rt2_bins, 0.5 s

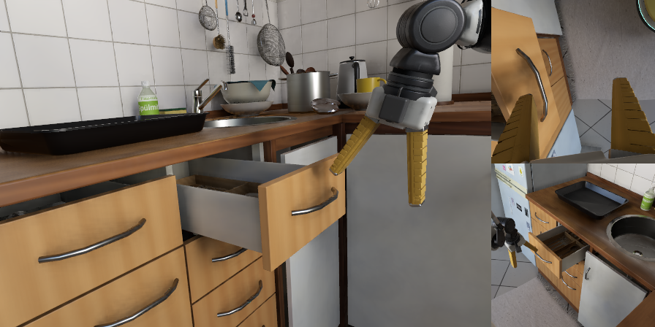R 242 -454 784, 0 -29 -96, 0 96 -29, 111. Camera 794 -275 950, -75 -63 -20, -63 78 -7

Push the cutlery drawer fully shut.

0 129 120 111 122 127 128 0
